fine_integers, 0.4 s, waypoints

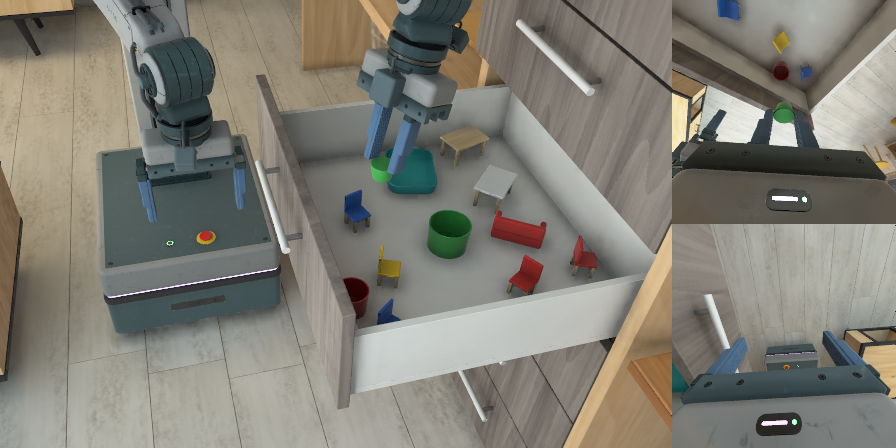R 733 19 827, 0 0 -100, 0 -100 0, 110. L 830 254 943, 11 -23 -97, 89 46 0, 30. Camera 1474 -1 1448, -71 21 -67, 26 96 3
73285,1872,82735,31391,4,-34,11000,83014,25398,94280,15173,24877,-2047,3043

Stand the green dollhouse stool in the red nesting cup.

73251,1876,71927,31392,4,-40,11000,83037,25398,83426,15172,24879,-2045,2798
